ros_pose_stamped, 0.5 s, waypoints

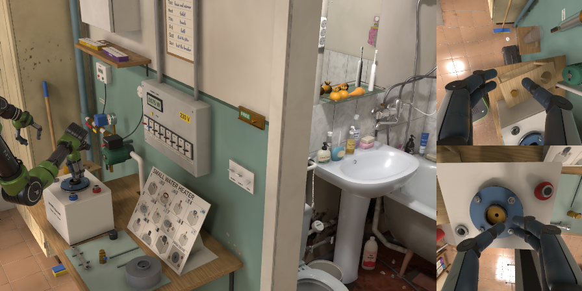R 540 64 266, 9 5 -100, -6 -100 -5, 12, tips 0 -15 146, 12 14 146, -12 14 146. L 550 439 322, 31 14 -94, 87 -44 22, 42, tips 0 30 146, 12 -28 146, -12 -29 147. Base. Camera -408 -1610 1207, 68 62 -40, 67 -74 1
right_pose: {position: {x: 0.5402, y: 0.0635, z: 0.2660}, orientation: {x: -0.998, y: 0.029, z: -0.043, w: 0.025}}
right_gripper: {position: 0.0121}
right_thumb: {thumb_x: 0.0000, thumb_y: -0.0154, thumb_z: 0.1458}
right_index: {index_x: 0.0115, index_y: 0.0135, index_z: 0.1461}
right_middle: {middle_x: -0.0115, middle_y: 0.0141, middle_z: 0.1462}
left_pose: {position: {x: 0.5501, y: 0.4394, z: 0.3216}, orientation: {x: 0.831, y: 0.529, z: 0.173, w: 0.025}}
left_gripper: {position: 0.0416}
left_thumb: {thumb_x: 0.0000, thumb_y: 0.0300, thumb_z: 0.1456}
left_index: {index_x: 0.0115, index_y: -0.0285, index_z: 0.1464}
left_middle: {middle_x: -0.0115, middle_y: -0.0289, middle_z: 0.1466}
base: {forward: 0.0000, left: 0.0000, turn_left: 0.000}

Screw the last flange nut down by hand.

right_pose: {position: {x: 0.5770, y: 0.0576, z: 0.2600}, orientation: {x: -0.941, y: -0.339, z: -0.015, w: 0.004}}
right_gripper: {position: 0.0120}
right_thumb: {thumb_x: 0.0000, thumb_y: -0.0152, thumb_z: 0.1455}
right_index: {index_x: 0.0115, index_y: 0.0131, index_z: 0.1461}
right_middle: {middle_x: -0.0115, middle_y: 0.0138, middle_z: 0.1462}
left_pose: {position: {x: 0.5502, y: 0.4397, z: 0.3214}, orientation: {x: 0.831, y: 0.529, z: 0.173, w: 0.024}}
left_gripper: {position: 0.0420}
left_thumb: {thumb_x: 0.0000, thumb_y: 0.0299, thumb_z: 0.1450}
left_index: {index_x: 0.0115, index_y: -0.0287, index_z: 0.1464}
left_middle: {middle_x: -0.0115, middle_y: -0.0290, middle_z: 0.1467}
base: {forward: 0.0001, left: 0.0000, turn_left: 0.000}
